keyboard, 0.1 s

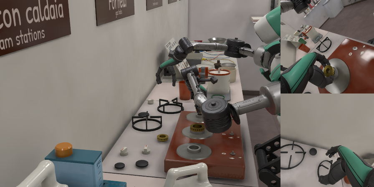R 119 455 1652, 0 100 0, -79 0 62, 71, tips 15 3 124, 24 90 125, 6 90 125, -10 41 66, -21 39 59. L 263 537 1478, 0 100 1, -48 1 -88, 33, tips 16 -22 124, 24 -70 125, 6 -70 125, -10 -43 56, -22 -42 51. Base. Camera 644, -1 29 96, 100 3 0

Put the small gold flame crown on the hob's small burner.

L> d1 f3 w1 x14
